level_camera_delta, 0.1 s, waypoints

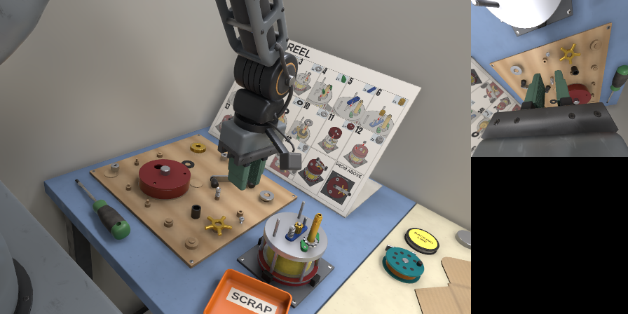R 70 356 520, 0 100 0, -77 0 -64, 21. Base. Camera 455, 8 52 85, 99 -15 0

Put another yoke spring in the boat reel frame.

R493505511500510500500 B500500501
